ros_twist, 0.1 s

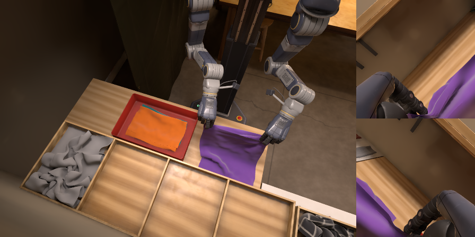R 448 -24 216, 22 5 -97, 95 20 22, 0, tips 15 37 126, 25 50 126, 7 52 128, -10 43 56, -22 42 51. L 440 218 222, 22 -6 -97, -93 29 -22, 0, tips 16 -35 125, 24 -48 125, 6 -48 124, -10 -43 56, -22 -42 51. Base. Camera 890 0 1092, -43 -17 -89, -34 94 -1

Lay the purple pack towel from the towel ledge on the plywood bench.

right_twist: {linear: {x: -0.099, y: -0.005, z: -0.108}, angular: {x: -0.07, y: 0.17, z: 0.05}}
right_gripper: {position: 0.000}
right_thumb: {thumb_x: 0.000, thumb_y: 0.000, thumb_z: 0.000}
right_index: {index_x: 0.000, index_y: 0.000, index_z: 0.000}
right_middle: {middle_x: 0.000, middle_y: 0.000, middle_z: 0.000}
right_ring: {ring_x: 0.000, ring_y: 0.000, ring_z: 0.000}
right_little: {little_x: 0.000, little_y: 0.000, little_z: 0.000}
left_twist: {linear: {x: -0.107, y: -0.004, z: -0.097}, angular: {x: 0.06, y: 0.19, z: -0.04}}
left_gripper: {position: 0.000}
left_thumb: {thumb_x: 0.000, thumb_y: 0.000, thumb_z: 0.000}
left_index: {index_x: 0.000, index_y: 0.000, index_z: 0.000}
left_middle: {middle_x: 0.000, middle_y: 0.000, middle_z: 0.000}
left_ring: {ring_x: 0.000, ring_y: 0.000, ring_z: 0.000}
left_little: {little_x: 0.000, little_y: 0.000, little_z: 0.000}
cmd_vel: {linear: {x: 0.000, y: 0.000}, angular: {z: 0.00}}
